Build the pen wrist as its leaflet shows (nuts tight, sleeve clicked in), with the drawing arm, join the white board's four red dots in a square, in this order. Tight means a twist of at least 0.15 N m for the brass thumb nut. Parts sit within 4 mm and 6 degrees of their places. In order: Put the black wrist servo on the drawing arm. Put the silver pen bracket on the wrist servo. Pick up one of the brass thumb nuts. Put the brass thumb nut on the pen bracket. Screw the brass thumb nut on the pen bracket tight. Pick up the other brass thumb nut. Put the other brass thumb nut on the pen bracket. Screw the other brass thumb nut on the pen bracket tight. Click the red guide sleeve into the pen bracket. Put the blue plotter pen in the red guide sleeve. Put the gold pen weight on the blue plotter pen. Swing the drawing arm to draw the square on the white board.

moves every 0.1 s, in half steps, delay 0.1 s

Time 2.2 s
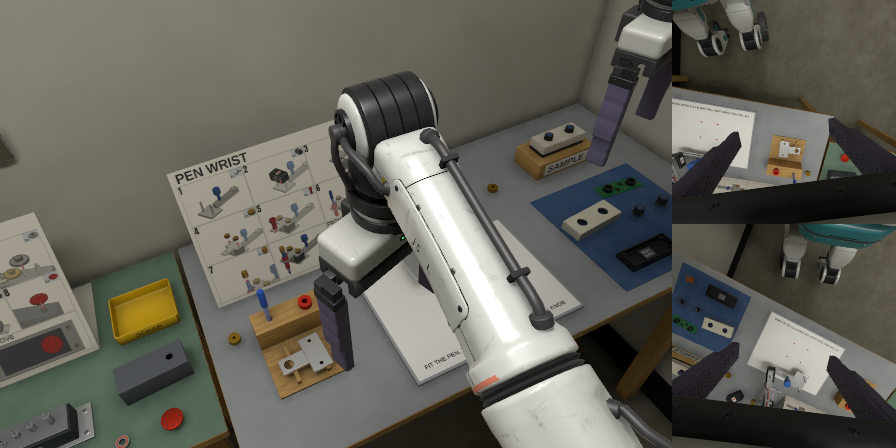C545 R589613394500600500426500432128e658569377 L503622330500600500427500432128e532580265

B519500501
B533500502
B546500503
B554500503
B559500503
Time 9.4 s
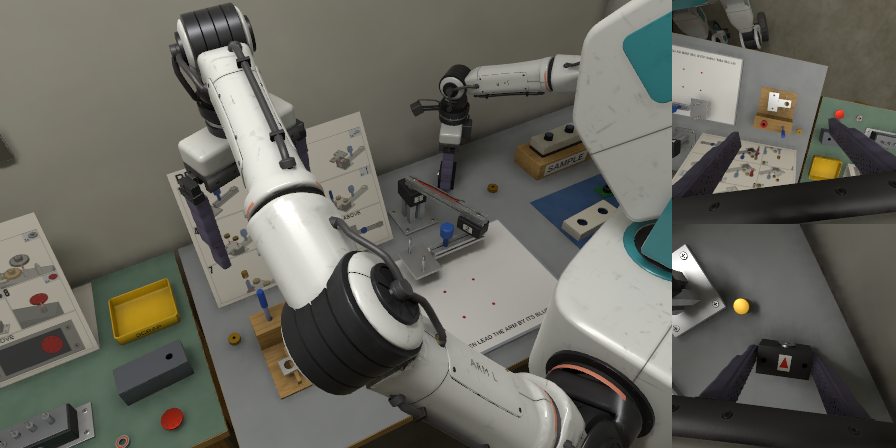C545 R553718500500600499524501597077e613630459 L465622367500600500428500431128e495580303

hold
R501500498501500498460
R501500498501500498460
R500500500500500500490
R500500500500500500490
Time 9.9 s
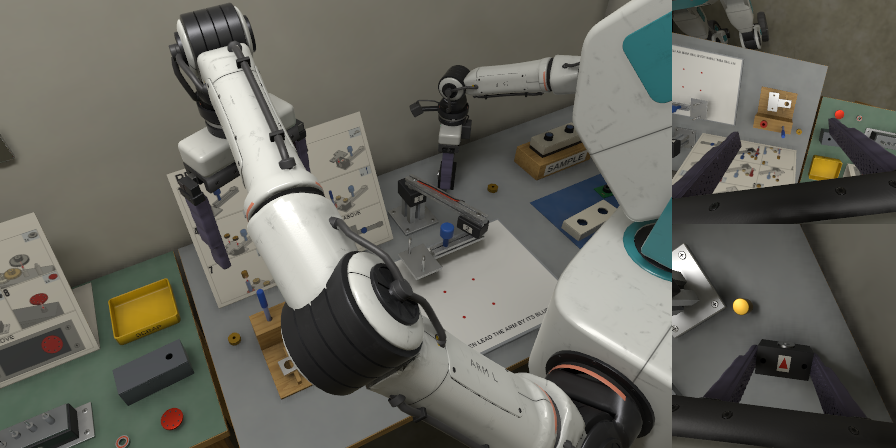C545 R553718500500600500524500597072e612630459 L465622367500600500428500431128e495580303

R500500500500500500490
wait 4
R500488500
R500470500
R499442497502498501500
R497418491500494500500
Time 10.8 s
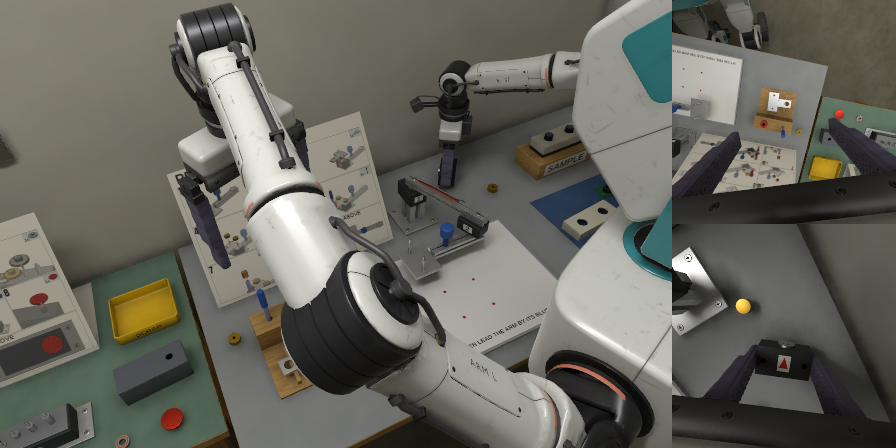C545 R553716500500600500524500597072e613628459 L465622368500600500428500431128e495580303

R492406479500490500500
R488404465500488500500
R481410452498486499500
R477418439498484499500
R472432427498480499500
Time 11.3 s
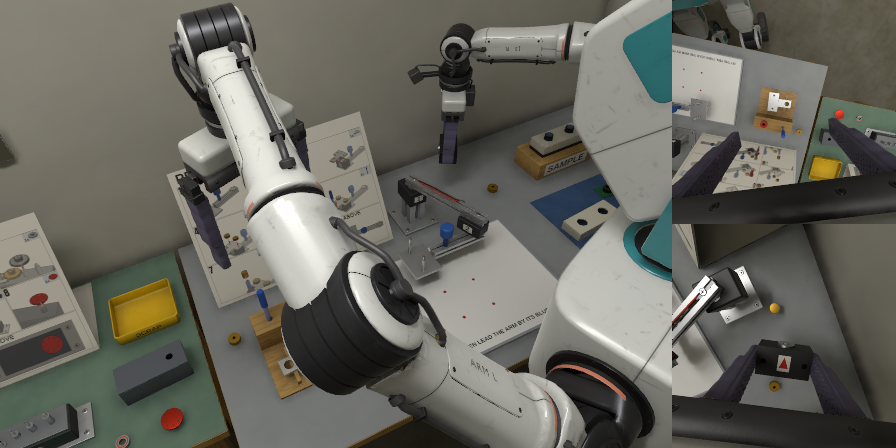C545 R550689491500600500514500599072e617616457 L465622367500600500428500431128e495580303

R470442420500478500500
R466454412500476500500
R464464407498476499500
R465478403498476499500e478474483
R465486403498476499500e474476482
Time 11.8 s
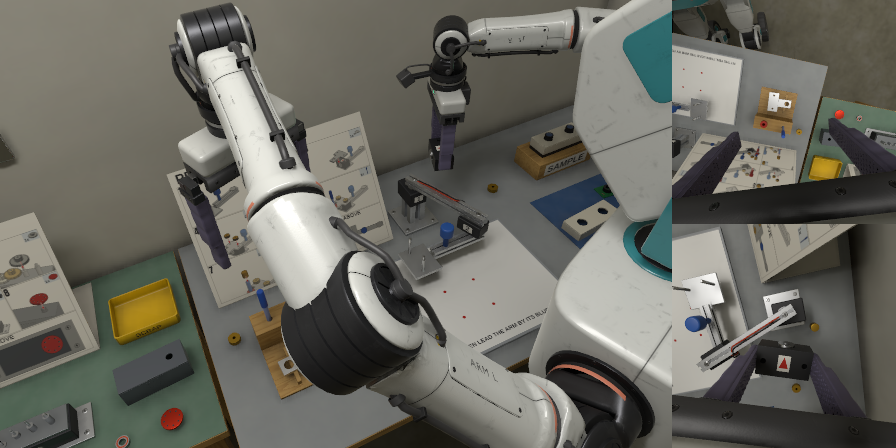C545 R541676467500600500492500600072e616607454 L465622367500600500428500431128e495580303

R463494403500476500500e470482482
R464502401500478500500e465488483
R464510401498478499500e462494482
R462518405497480501500e458498481
R465530410497482501500e456502480
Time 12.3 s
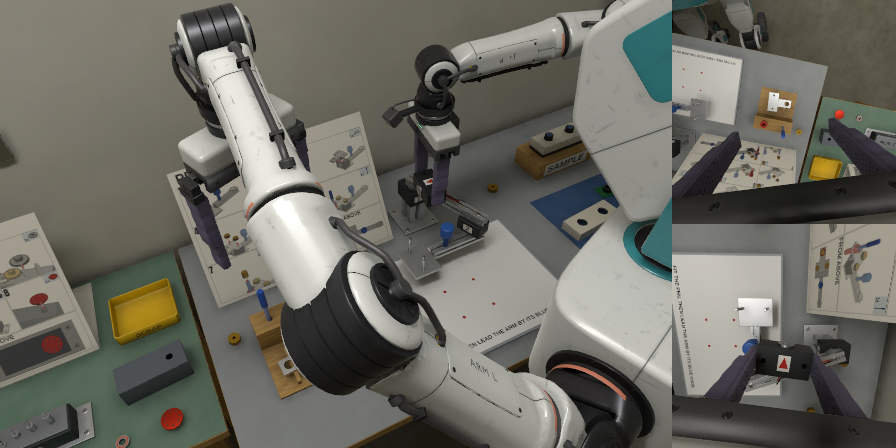C545 R532676443500600501472500596072e607602448 L465622367500600500428500431128e495579303

R469540417500486500500
R476544436500488500500
R484544455499492502500
R492536479497496501500
R498524493
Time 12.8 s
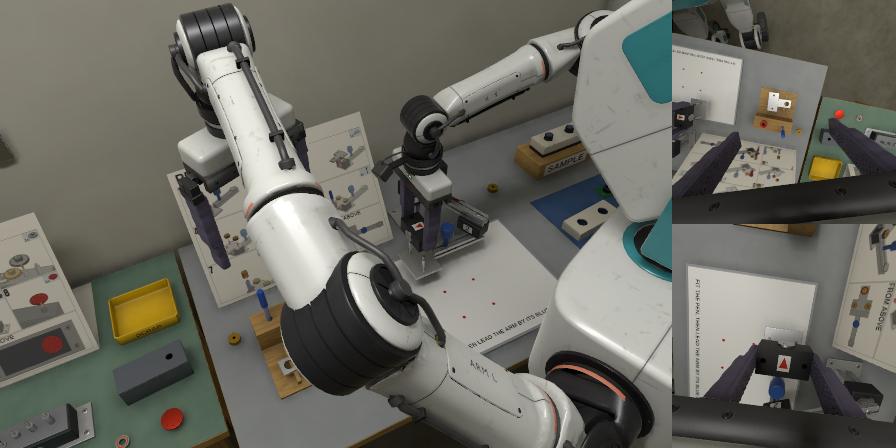C545 R525688422500600500460500592072e595604444 L465622367500600500428500431128e495580303

R500512500
hold
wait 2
R500500500
R498502499
R498506499
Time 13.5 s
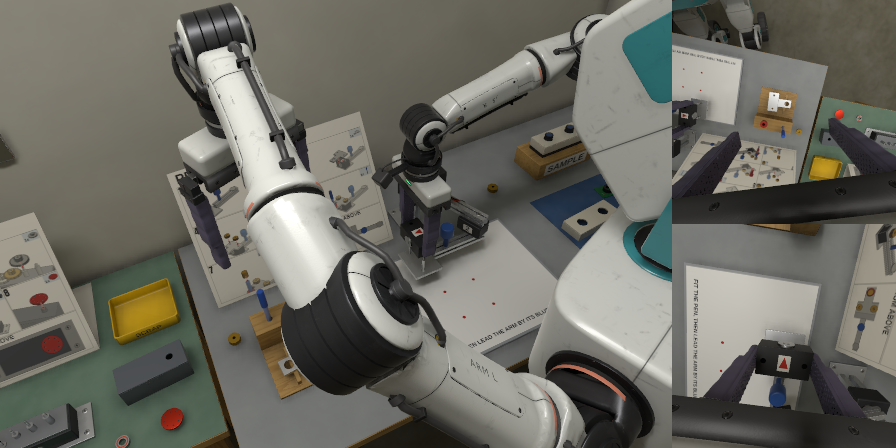C545 R525690422500600500459500591072e595606444 L465622367500600500428500431128e495580303

R500510500
R500512500
R500510500
R500510500
R498510499502498501500
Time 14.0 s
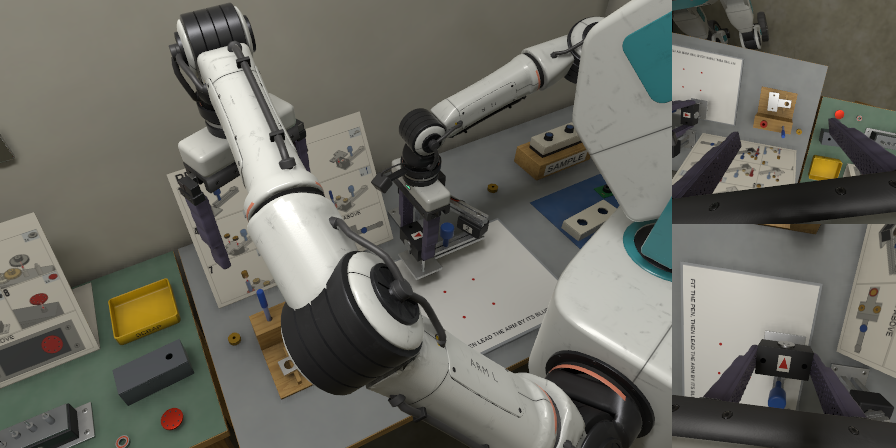C545 R524693422500600500459500591072e594607444 L465622367500600500428500431128e495580303

R497510501
R496508501500500500500
R497508501
R500506500
R503504499
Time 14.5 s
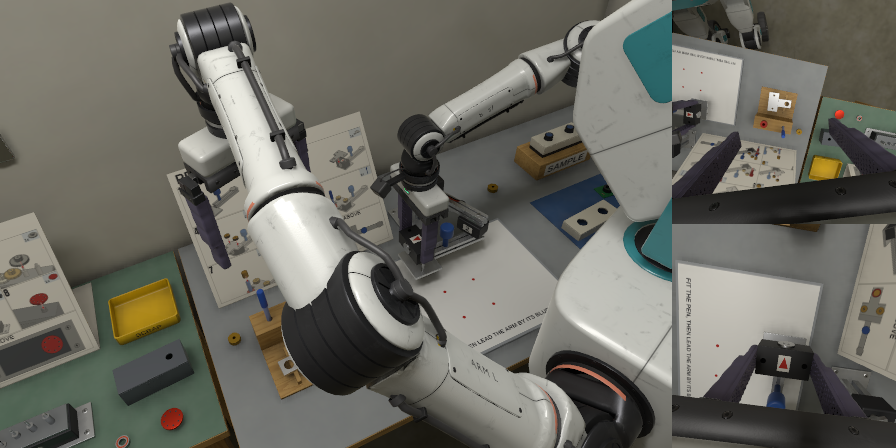C545 R524696422500600500459500591072e593609444 L465622367500600500428500431128e495580303

R505502497
R505502497
R507502498
R504502499
R499502502
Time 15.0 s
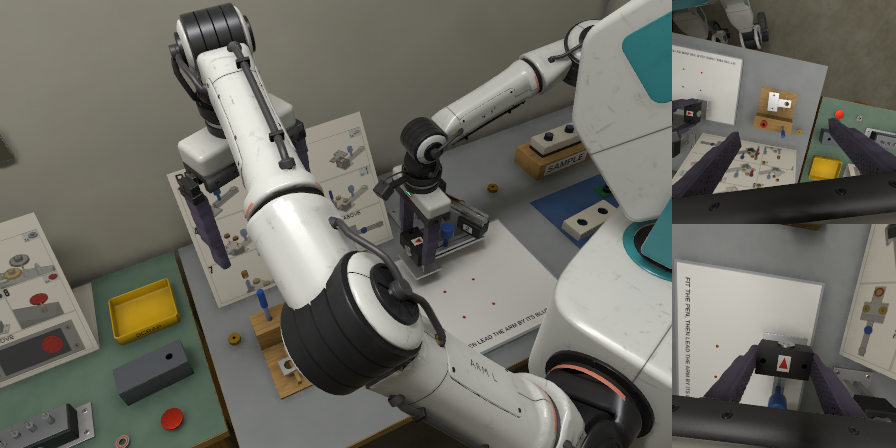C545 R525697422499600500459500591072e594609445 L465622367500600500428500431128e495580303

R495504503
R495506503
R497506501
R500508500
R501510498
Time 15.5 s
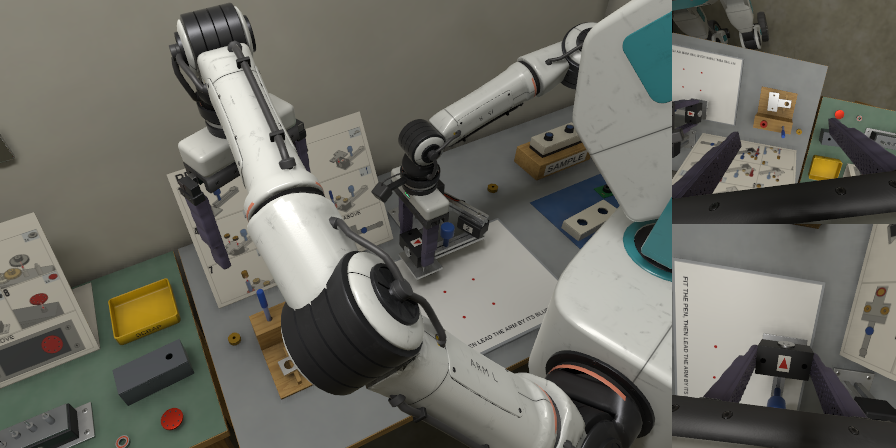C545 R524698422500600500459500591072e593610445 L465622367500600500428500431128e495580303

R501510498
R501510498
R500510500
R500510500
R500510500
